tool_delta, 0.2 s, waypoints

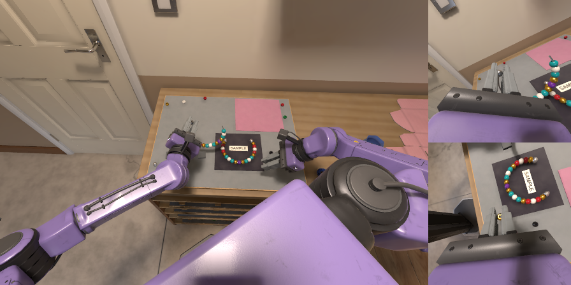R 180 614 294, -60 80 7, 13 1 99, 14. L -76 533 409, 18 14 97, 81 54 -23, 13. Base. Head -32 58. Camera 1505, 0 85 53, 100 0 0

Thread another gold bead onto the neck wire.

R534550467491490513487 L500500500500500500487
